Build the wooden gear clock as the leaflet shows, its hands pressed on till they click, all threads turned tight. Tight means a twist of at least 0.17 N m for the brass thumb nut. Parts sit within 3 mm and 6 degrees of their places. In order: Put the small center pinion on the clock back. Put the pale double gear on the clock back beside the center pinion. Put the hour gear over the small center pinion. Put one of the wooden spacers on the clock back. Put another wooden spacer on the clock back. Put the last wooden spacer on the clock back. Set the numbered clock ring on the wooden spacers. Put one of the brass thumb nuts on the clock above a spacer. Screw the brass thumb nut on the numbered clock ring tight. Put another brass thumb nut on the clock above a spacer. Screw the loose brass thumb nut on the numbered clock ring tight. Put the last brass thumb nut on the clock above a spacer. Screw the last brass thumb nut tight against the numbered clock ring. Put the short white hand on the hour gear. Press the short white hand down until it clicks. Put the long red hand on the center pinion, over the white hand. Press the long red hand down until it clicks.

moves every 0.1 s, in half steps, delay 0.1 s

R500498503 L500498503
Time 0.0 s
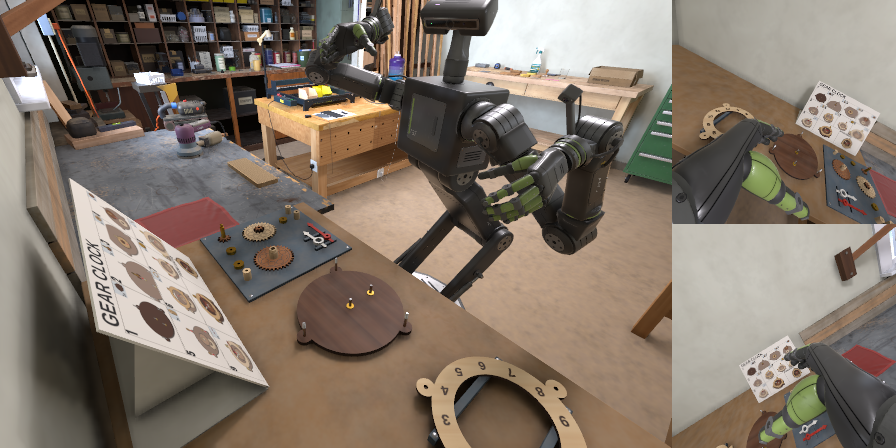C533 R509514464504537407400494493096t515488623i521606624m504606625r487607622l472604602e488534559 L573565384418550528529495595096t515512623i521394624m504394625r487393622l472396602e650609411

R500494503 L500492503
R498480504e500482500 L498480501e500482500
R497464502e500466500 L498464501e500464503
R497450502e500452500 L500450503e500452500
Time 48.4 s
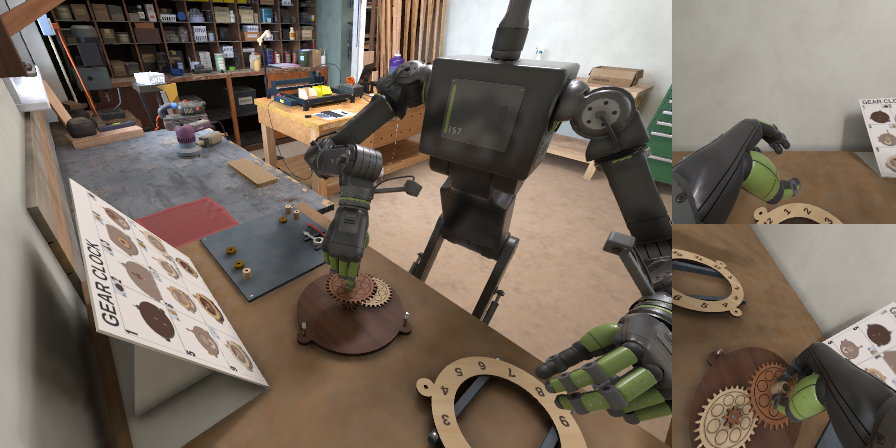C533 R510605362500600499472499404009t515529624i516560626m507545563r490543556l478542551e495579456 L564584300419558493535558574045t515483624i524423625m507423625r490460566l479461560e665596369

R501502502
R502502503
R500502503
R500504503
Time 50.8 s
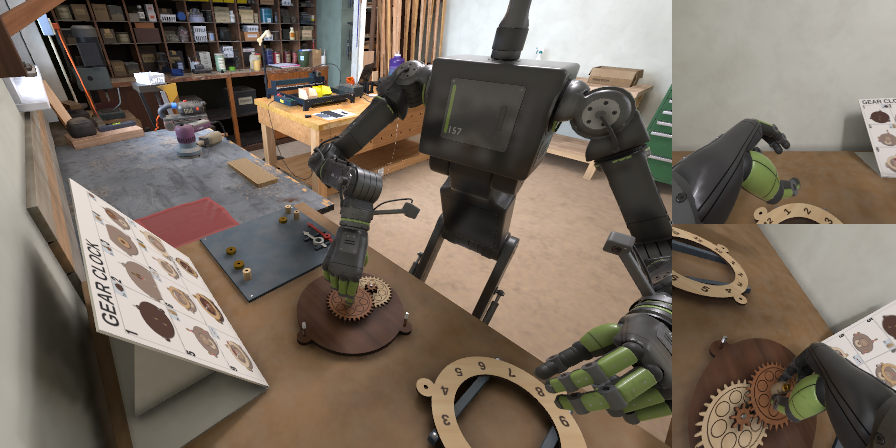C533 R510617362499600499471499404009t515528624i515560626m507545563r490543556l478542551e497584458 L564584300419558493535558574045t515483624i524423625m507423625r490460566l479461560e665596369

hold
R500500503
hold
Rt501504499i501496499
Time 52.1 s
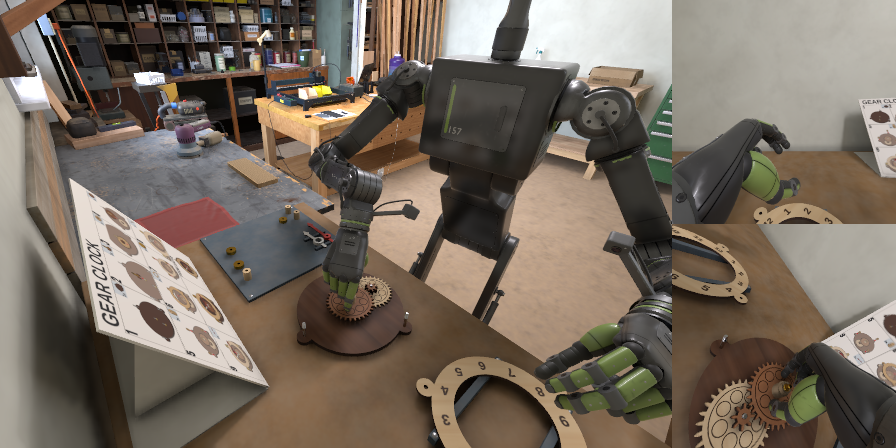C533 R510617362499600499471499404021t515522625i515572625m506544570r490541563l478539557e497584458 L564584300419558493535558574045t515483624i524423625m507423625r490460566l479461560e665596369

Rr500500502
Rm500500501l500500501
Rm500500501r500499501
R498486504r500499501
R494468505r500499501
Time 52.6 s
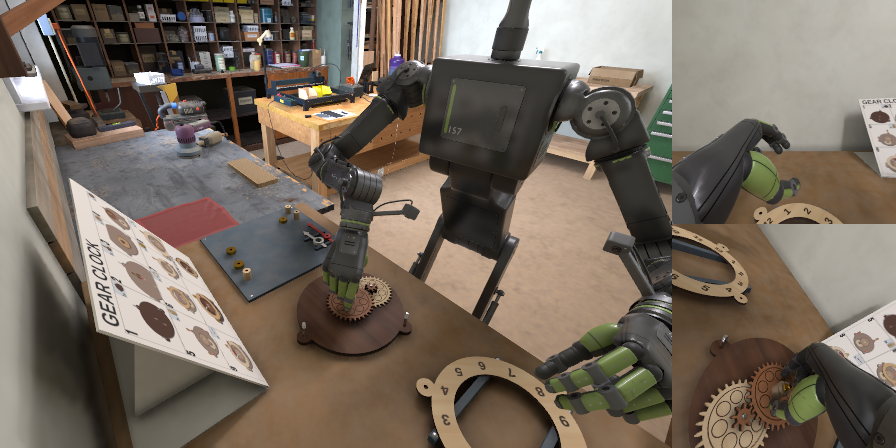C533 R510617362499600499471499404020t515522625i515572625m506543574r490541565l478539559e497584458 L564584300419558493535558574045t515483624i524423625m507423625r490460566l479461560e665596369

R474462512500498500500t500503500i500498500
R445470523t500508499i500493499m500500499r500500499l501500499e469474523
R421482534t500503500i500498500m500501500r500500501l501500500
R409492538t500508498i501492498m500500499r500500499l500500499
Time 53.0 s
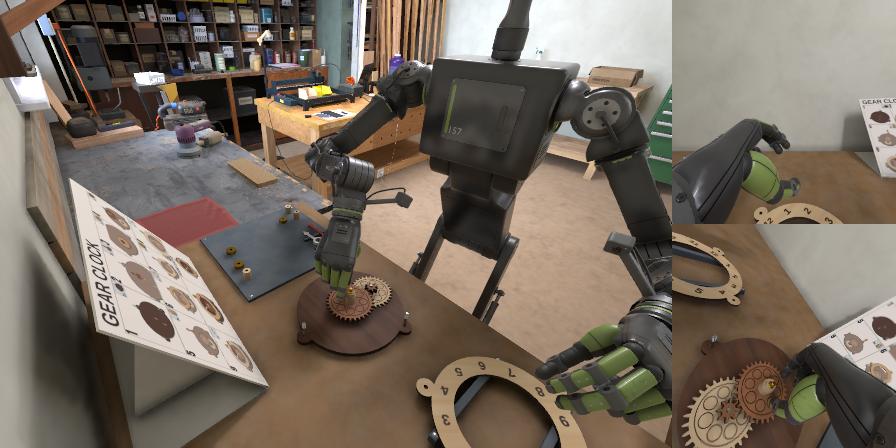C533 R502611365498600499472499404014t515527624i515568625m506543573r490540565l479539559e492579463 L564584300419558493535558574045t515483624i524423625m507423625r490460566l479461560e665596369

R406496537t500497500i500501500m500500501r500500501l500500501
R406496537500498500500
R407498536i499504501
R407498536
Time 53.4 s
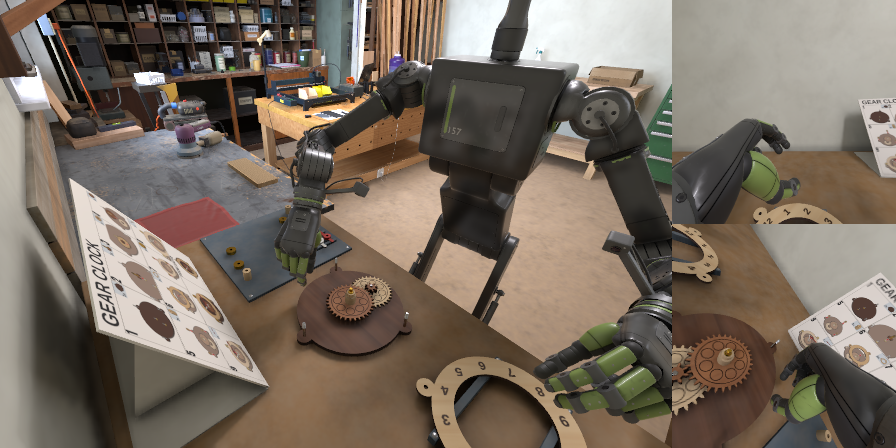C533 R482610372499600500473499404015t515526624i516568625m506543574r490540566l479539560e487575472 L564584300419558493535558574045t515483624i524423625m507423625r490460566l479461560e665596369

R406498537
R407496539500500500500
R412500535
R424504532500498500500
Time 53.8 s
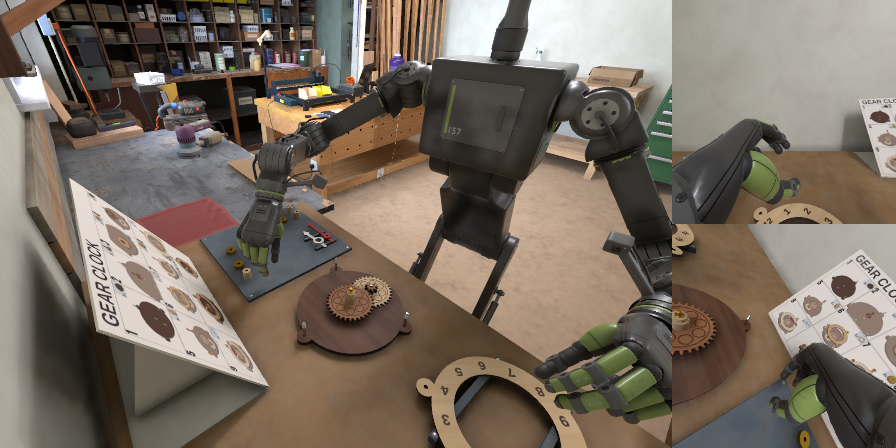C533 R462610380499600500473500404017t515525624i515569625m506543574r490540566l479539560e484572477 L564584300419558493535558574045t515483624i524423625m507423625r490460566l479461560e665596369

R442512523
R470518513
R492518506500500500500
hold
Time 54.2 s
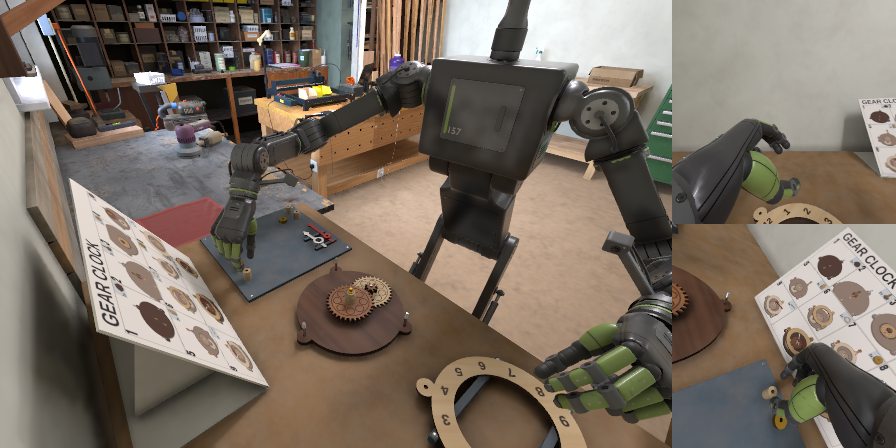C533 R451613384499600500474500404017t515525624i515569625m506543574r490540566l479539560e484572478 L564584300419558493535558574045t515483624i524423625m507423625r490460566l479461560e665596369

hold
hold
R501500502
hold
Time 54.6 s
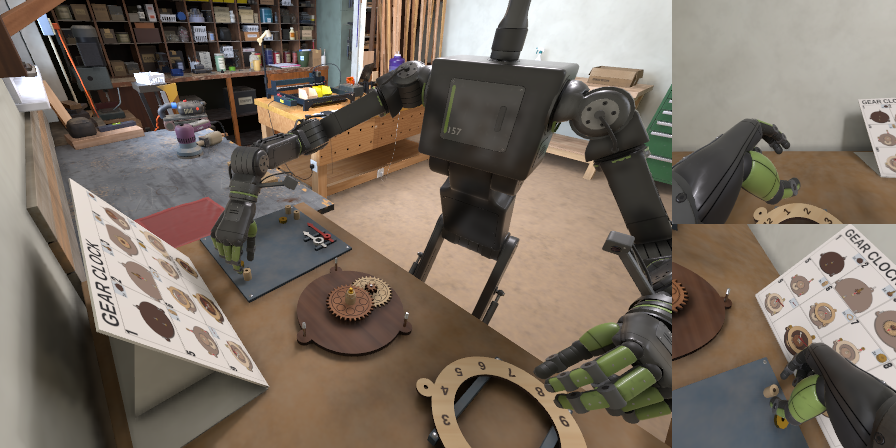C533 R452614384499600500474500404017t515525624i515569625m506543574r490540566l479539560e484572478 L564584300419558493535558574045t515483624i524423625m507423625r490460566l479461560e665596369

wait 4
R503496500
hold
hold
hold
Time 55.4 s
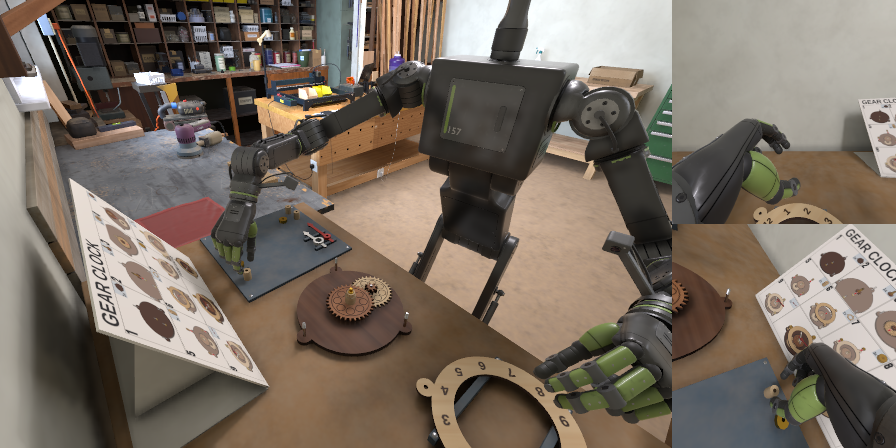C533 R452614384499600500474500404017t515525624i515569625m506543574r490540566l479539560e484572478 L564584300419558493535558574045t515483624i524423625m507423625r490460566l479461560e665596369

R501506502
R501516502500500497500
R501524502
R500524503
R500520503
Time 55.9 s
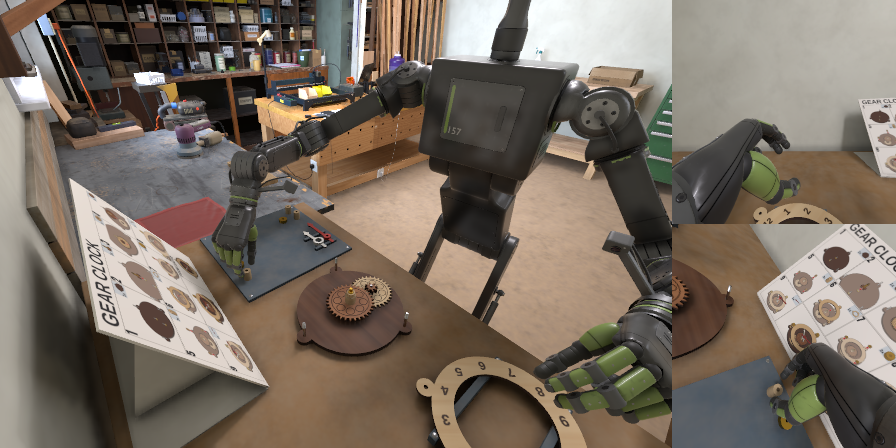C533 R452618384501600500474500404017t515525624i515569625m506543574r490540566l479539560e485573477 L564584300419558493535558574045t515483624i524423625m507423625r490460566l479461560e665596369

R500512503
R501504502
hold
Rt500505500i500496500
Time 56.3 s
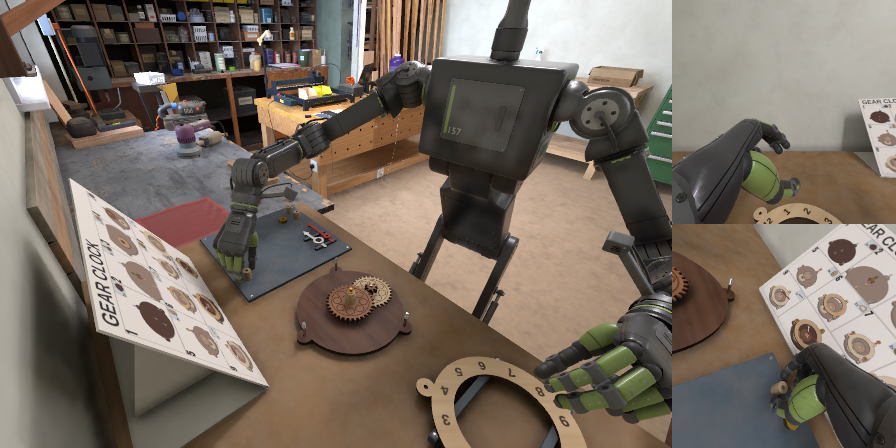C533 R452621384501600500474501404017t515525624i515569625m506543574r490540566l479539560e485574477 L564584300419558493535558574045t515483624i524423625m507423625r490460566l479461560e665596369

hold
Ri500496500
Rt500504500i500496500
Ri500496500
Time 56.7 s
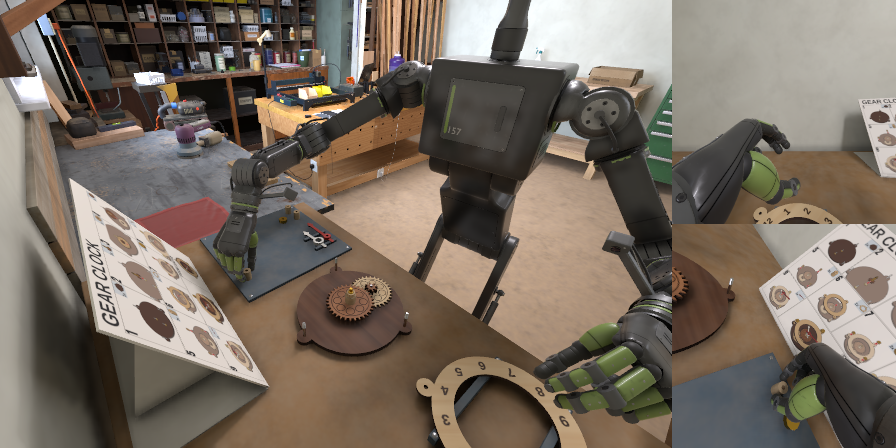C533 R452621384501600500474500404010t515529624i515566625m506543574r490540566l479539560e485574477 L564584300419558493535558574045t515483624i524423625m507423625r490460566l479461560e665596369

Rt499503500i500495500
Rt499503500i500495500
Rt500501500i500499500
Rt501507498i501493498m500500499r500500499l500500499
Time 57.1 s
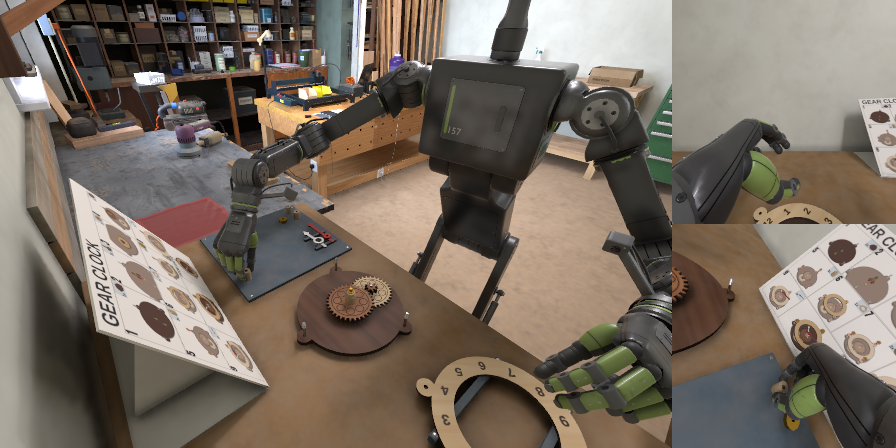C533 R452621384501600500474500404006t515531625i515561626m506543574r490540566l479539560e485574477 L564584300419558493535558574045t515483624i524423625m507423625r490460566l479461560e665596369

Rt502514495i502487495m500500497r500500497l500500497
Rt502518494i503483493l501500497
Rm500500497r500500497
Rt502518494i503483494m500500497r500500497l501501497
